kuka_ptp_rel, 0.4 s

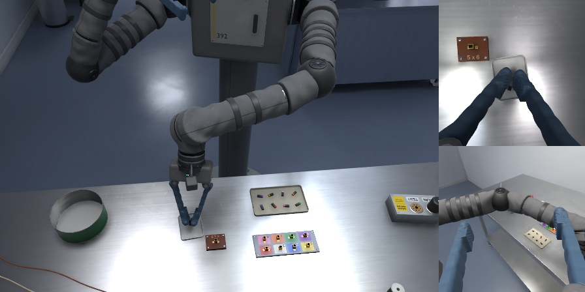R joints 63 34 -2 144 -116 102 -8, 336 -75 1333, 36 90 -25, 93 -36 8, 124. L joints 88 3 -95 64 -138 89 42, 694 -36 936, 39 2 -92, 6 -100 0, 4. Camera 1153 109 1705, -68 -11 -72, -16 99 1

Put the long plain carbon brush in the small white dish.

L: PTP_REL {A1 -0.44, A2 -0.15, A3 -0.20, A4 -0.29, A5 -0.11, A6 -0.41, A7 -0.02}
L: GRIP(0.0)
